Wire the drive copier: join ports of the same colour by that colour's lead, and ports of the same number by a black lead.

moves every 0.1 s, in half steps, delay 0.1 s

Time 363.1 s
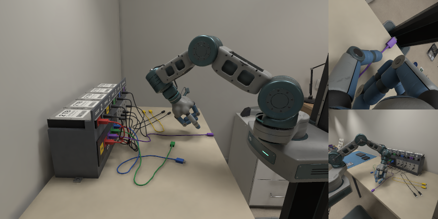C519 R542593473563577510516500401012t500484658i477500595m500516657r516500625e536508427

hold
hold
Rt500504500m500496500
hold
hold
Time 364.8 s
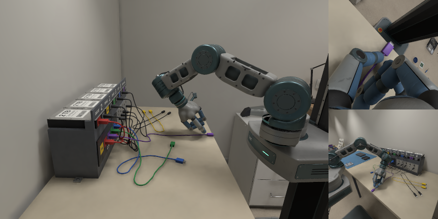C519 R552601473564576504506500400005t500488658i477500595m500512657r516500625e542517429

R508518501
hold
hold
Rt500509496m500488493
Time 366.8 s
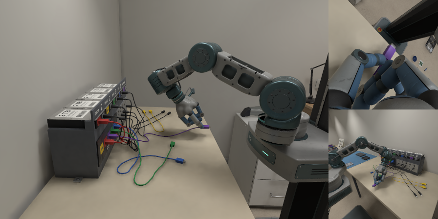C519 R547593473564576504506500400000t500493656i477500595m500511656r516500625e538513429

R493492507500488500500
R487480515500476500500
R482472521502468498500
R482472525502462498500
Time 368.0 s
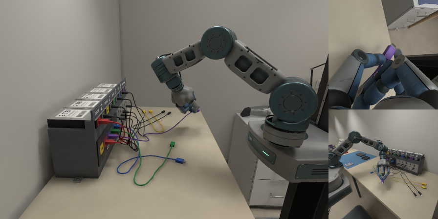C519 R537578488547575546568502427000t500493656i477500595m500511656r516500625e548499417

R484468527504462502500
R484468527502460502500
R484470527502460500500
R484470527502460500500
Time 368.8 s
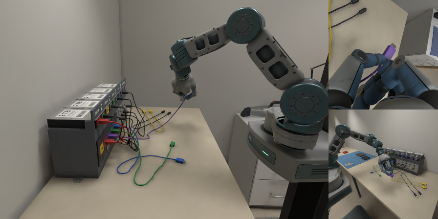C519 R529565500513574566597504476000t500493656i477500595m500511656r516500625e565487413

R477478516500462502500e542484498
R477480516500460502500e540484501
R475482514502460502500
R473486510502460504500
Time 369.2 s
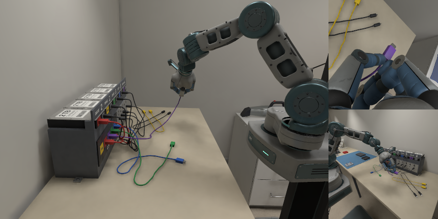C519 R523561503492574567600505506000t500493656i477500595m500511656r516500625e573484413

R469488507500460504500
R469490505500462502500
R470492503500462502500
R468494501500460502500
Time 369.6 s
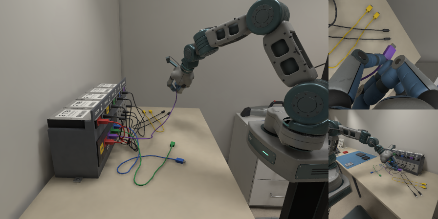C519 R516558505473573562594507534000t500493656i477500595m500511656r516500625e578482415

R466496499500460502500e500488518
R464496499500460504500e496488522
R462498499498460504500
R464498499498462502500
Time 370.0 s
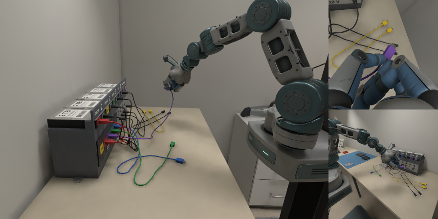C519 R508557504455573551580508559000t500493656i477500595m500511656r516500625e578481419

R464498499498462502500e487504535
R462498499500460502500
R462498499498460502500
R462498499498460504500
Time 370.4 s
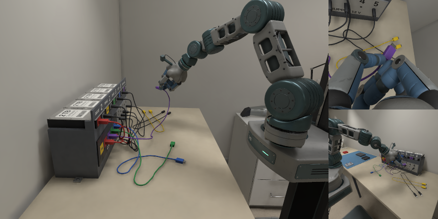C519 R500557503442573536560509580000t500493656i477500595m500511656r516500625e575482427

R462498501498460504500
R460498501498460502500
R460498499498460502500
R460498499498460502500
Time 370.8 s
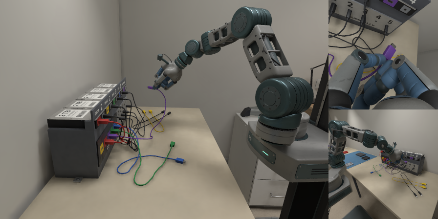C519 R491556502433572517534510593000t500493656i477500595m500511656r516500625e570487439

R458500500498460502500
R454500502498462502500
R440502501498468502500
R428504502498476502500
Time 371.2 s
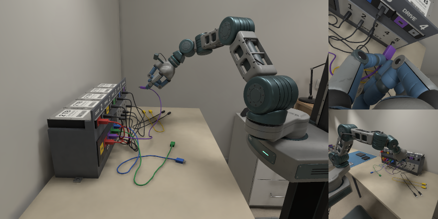C519 R481556502431572497507511599000t500493655i477500595m500511656r516500625e562494453

R430506500
R446506501500496502500
R470502499e481518510
hold
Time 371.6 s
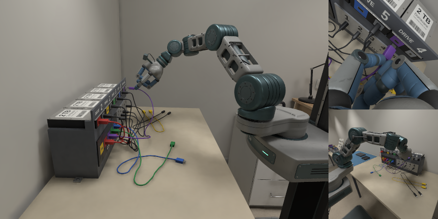C519 R468557502431572490498512599000t500493655i477500595m500511656r516500625e555498459

hold
hold
R496504500510500499500
R492510501518500498500
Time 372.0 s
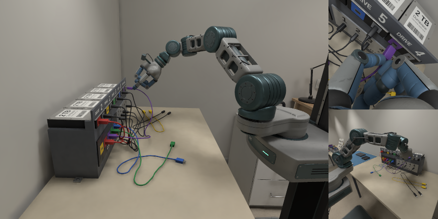C519 R468557502431572491499511599000t500493655i477500595m500511656r516500625e555499458

R488510501514500497500
R488510503
hold
hold
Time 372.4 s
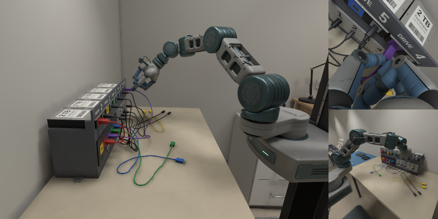C519 R465560503432573496498504600000t500493655i477500595m500511656r516500625e554499456

hold
hold
R496498500
R494496497
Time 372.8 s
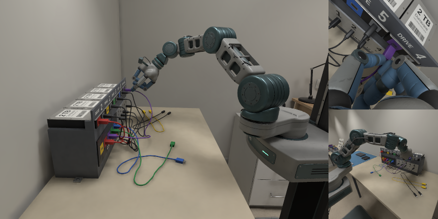C519 R465559503432573496499504600000t500493655i477500595m500511656r516500625e554499456

R488496497
R482498494
R477500492
R473502490t500513492
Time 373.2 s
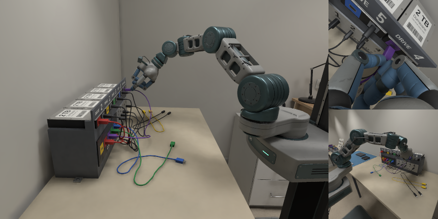C519 R465559503432574497499504600000t500494655i477500595m500512657r516500625e553499456

R473502490
R475504490
R475506488
hold
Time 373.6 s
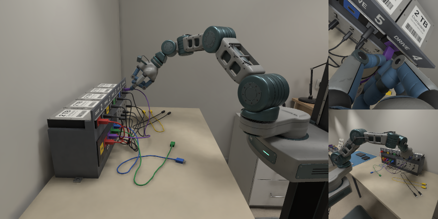C519 R464558503432574497500503600000t500494655i477500595m500513657r516500625e553499456

R477508488
R489510491
R499512492
R501512492
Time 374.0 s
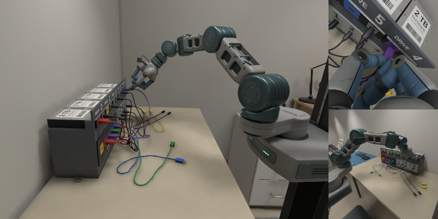C519 R464559503432573497499503600000t500494655i477500595m500513657r516500625e553499455

R498506496
R488504495
R481504492
R477502492
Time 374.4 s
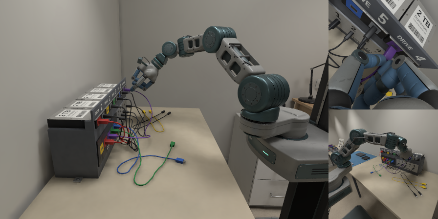C519 R464559502432573497499503600000t500494655i477500595m500512656r516500625e553499455

R475504488
R475504488
hold
R483504488
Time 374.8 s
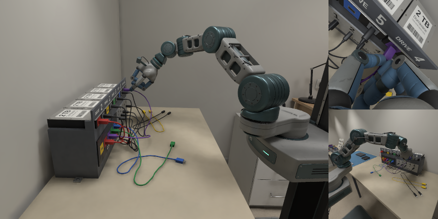C519 R463559502432573497500503600000t500494655i477500595m500512656r516500625e552499455

hold
hold
R493502493
R500500496
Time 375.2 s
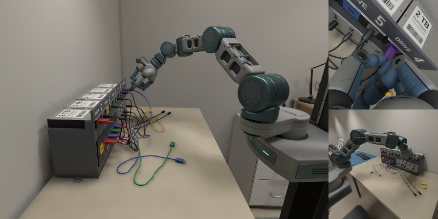C519 R463559502432573498500503600000t500494655i477500595m500512656r516500625e552499455

R502500496
R500500496
R494500495
R488502495
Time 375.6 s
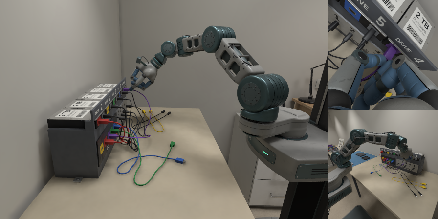C519 R463559502432573497499503600000t500494655i477500595m500513657r516500625e552499455

R485502493
R483502490
R483502488
hold
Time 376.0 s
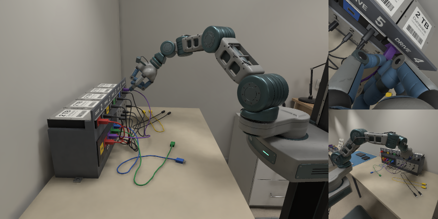C519 R463559502432574497500503600000t500494655i477500595m500513657r516500625e552499455

hold
R497502494t500508495i500500501m500487493r502500497
R508502499
R510502499
hold
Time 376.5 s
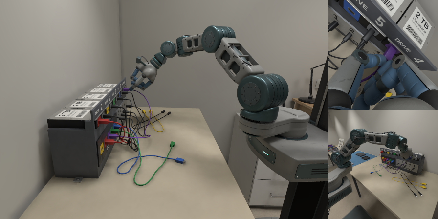C519 R463559502432573497499503600000t500496654i478500595m500512657r516500625e553498455

Ri499500501
Rm500492496
Rt500496503m500501500
R504500500t500497501
Rm500501500
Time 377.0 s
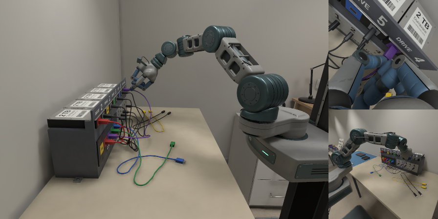C519 R464559502432573497498503600000t500496654i477500595m500513657r516500625e553498455

R500500500t500498500m500501500
Rt500498501m500502501
Rt500497501
Rt500497501
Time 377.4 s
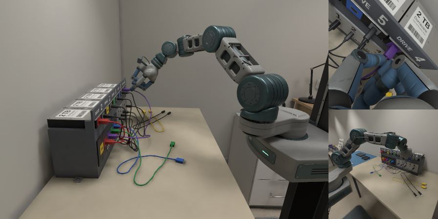C519 R464559502432573496498503600003t500492655i477500595m500515657r516500625e553498455

Rm500501500
Rt500497501
Rt500497501
Rt500497501
Rt500497501
Rt500497501
R504496500i499500503r504500495
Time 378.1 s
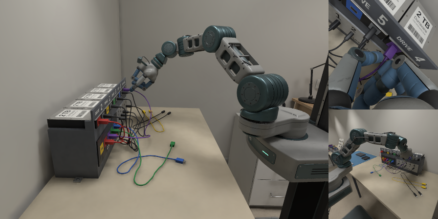C519 R464559502432573496498503600010t500486657i477500595m500515657r516500625e553498455

R526478502t500498500e517492493
R548462500500504500500e534482481
R554474481500516500500t500499500r504500496e543470446
R546500458500528500500
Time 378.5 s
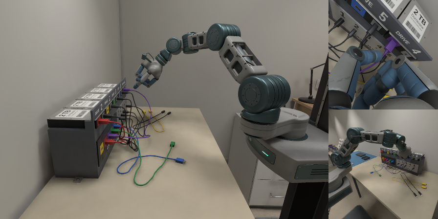C519 R472554501432573500504504600012t500484657i477500595m500516657r516500625e559494450

R535520443500536498500
R531528442500540496500
R531532444500540496500
R529534442502540496500
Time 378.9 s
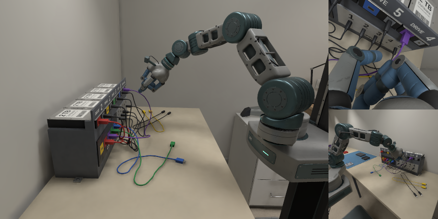C519 R479559489435574518530504595012t500484657i477500595m500516657r516500625e568488430

R529532442502540496500
R527532442500540498500
R527532444500542498500
R527534442500542496500
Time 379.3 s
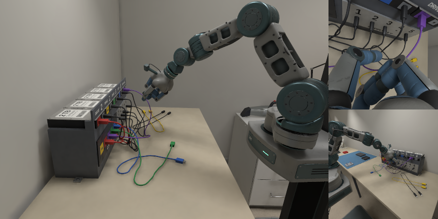C519 R485566478443574536556503583012t500484657i477500595m500516657r516500625e572484415

R525532442500540496500
R525532442500540496500
R525532442500540498500e492514451
R525532442502540498500
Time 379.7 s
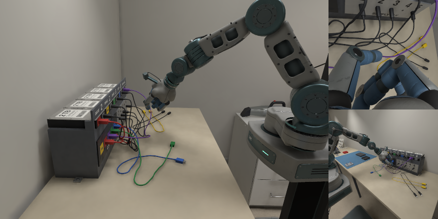C519 R491572466457575550577503563012t500484657i477500595m500516657r516500625e572484404

R525532444502540498500
R523532444500540498500
R523532444500540498500
R525532444500540498500
